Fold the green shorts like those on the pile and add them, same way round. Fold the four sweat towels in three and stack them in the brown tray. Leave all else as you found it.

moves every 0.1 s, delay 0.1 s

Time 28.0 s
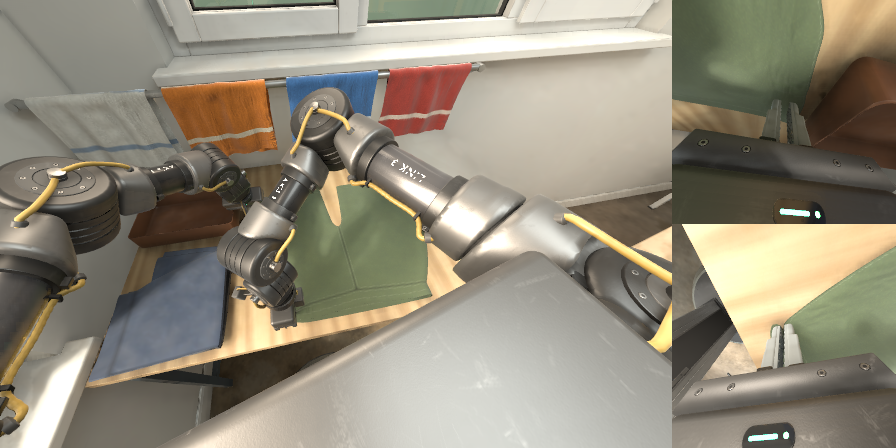C553 R469653293500600500481500598004e496553338 L429648379492591541402500481018e411557300 E475553

L506502498492501499534
L505502498492501498500
L505502498493500498500
L504504499494500499500
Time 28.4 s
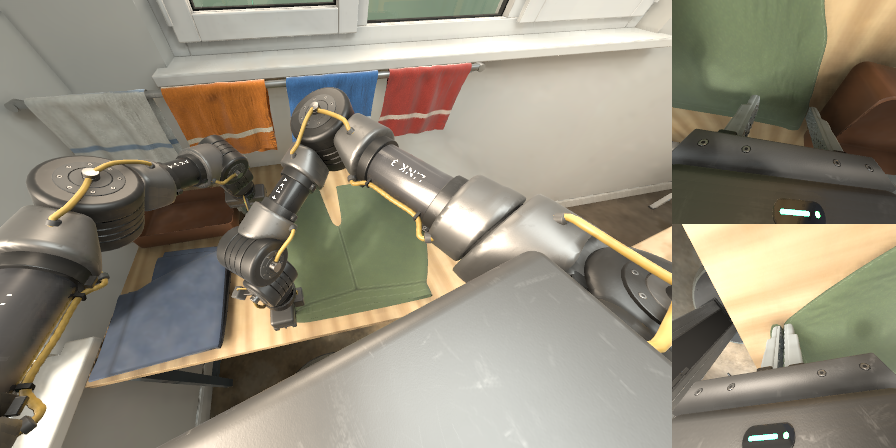C553 R469653293500600500481500598004e496553338 L431648378494595531402500482066e419558302 E475553

L503507499496500500500
L502509499497500500500
L501509499
L500506500
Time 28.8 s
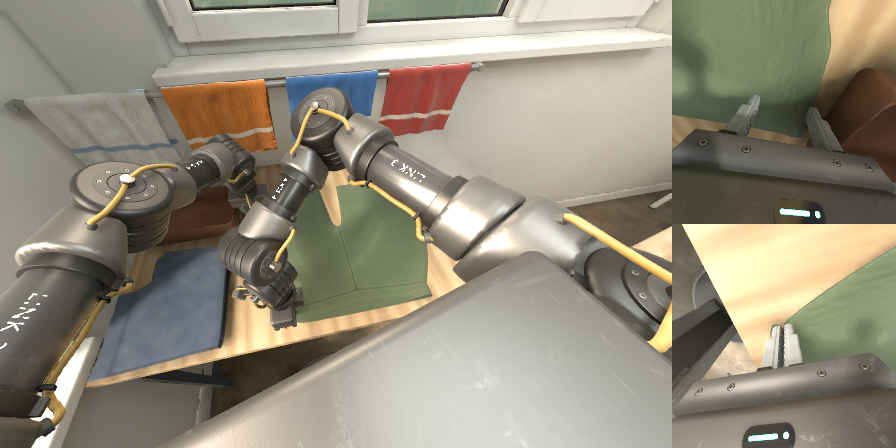C553 R469653293500600500481500598004e496553338 L432651378495597524402499482066e426562303 E475553

L500503500
hold
hold
hold
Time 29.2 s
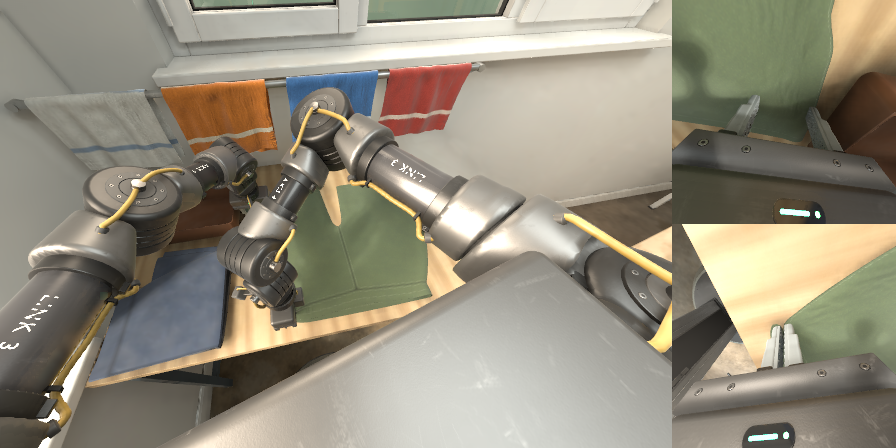C553 R469653293500600500481500598004e496553338 L432652378495597524402499481066e427563303 E475553

hold
L500502501
L500503501
hold
L499502501
hold
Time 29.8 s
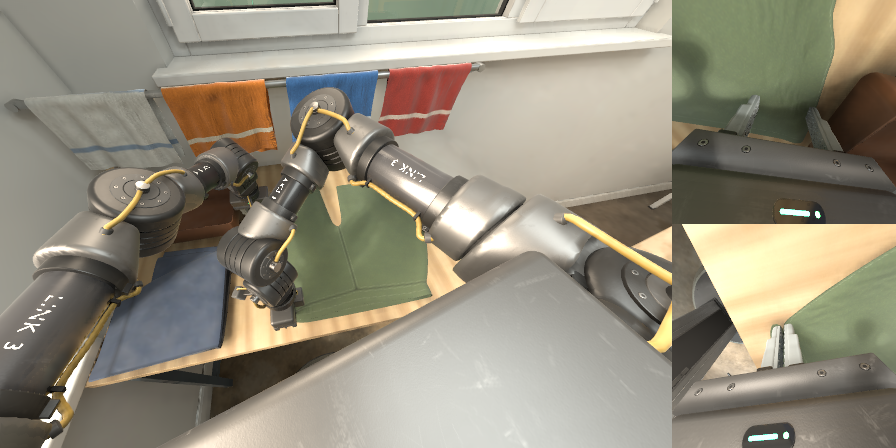C553 R469653293500600500481500598004e496553338 L432653378495597524402499481066e428564303 E475553

L499503501
hold
L500503500499500500500
L500504500
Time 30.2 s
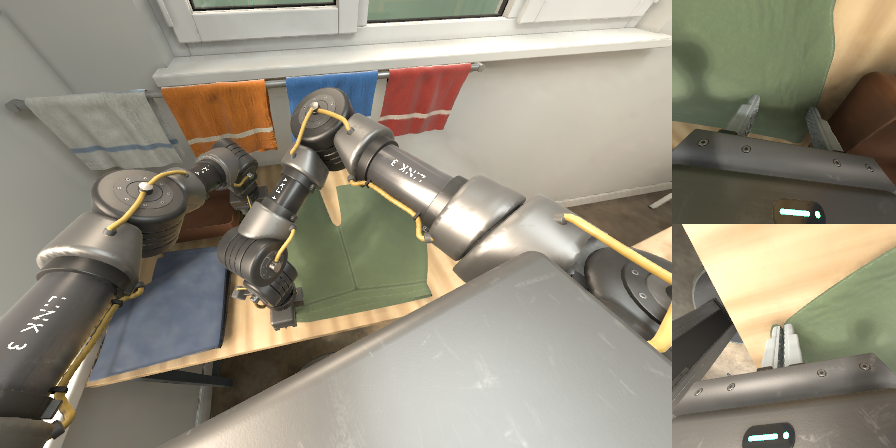C553 R469653293500600500481500598004e496553338 L432653378495597524402500482066e428564303 E475553

hold
hold
L500504500500500500491
hold
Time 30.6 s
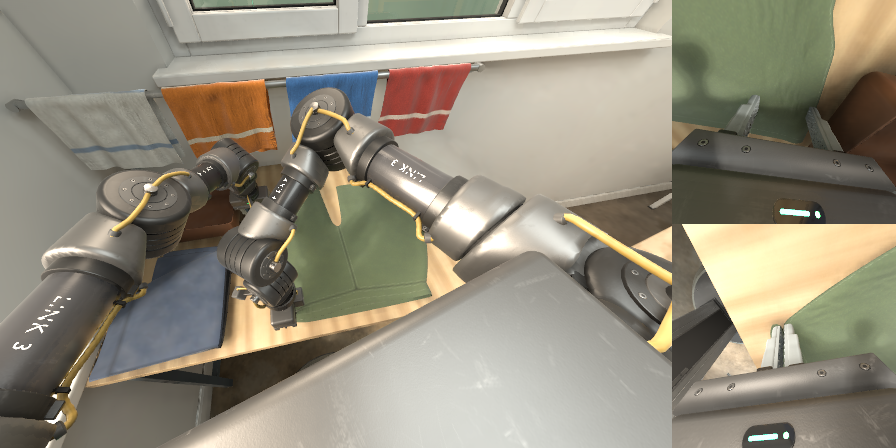C553 R469653293500600500481500598004e496553338 L432653378495597523402500482066e429565303 E475553

L500505501
hold
R500504500 L500504500500500501492
hold
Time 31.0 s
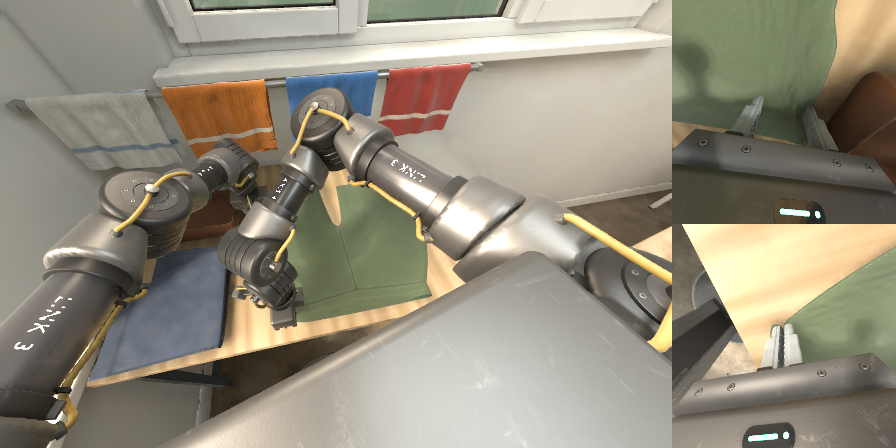C553 R469653293500600500481500598004e496553338 L432653379496597524402500482051e430565303 E475553

hold
hold
L499505500500500500492
hold
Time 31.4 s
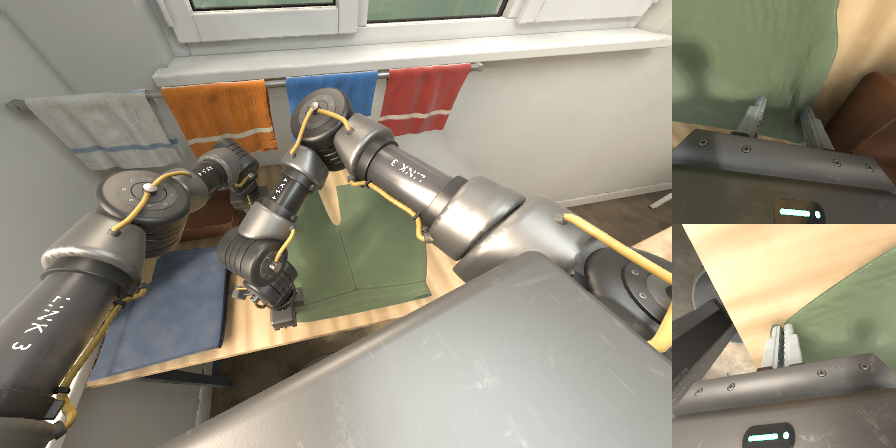C553 R469653293500600500481500598004e496553338 L432653378495597524402500482044e429565303 E475553

hold
L498504500
L498504500499499501490
L498505500499499501490
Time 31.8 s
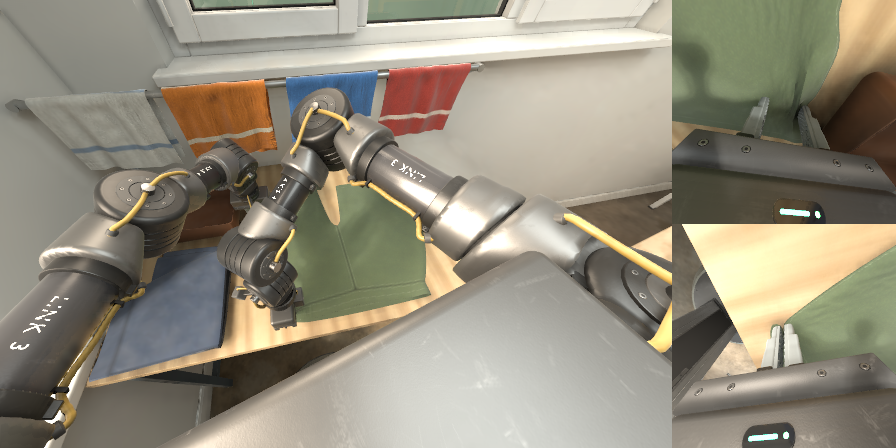C553 R469653293500600500481500598004e496553338 L432653378496597524402500482036e429565303 E475553

L500505500500500500500
hold
L499504500500500500493
hold
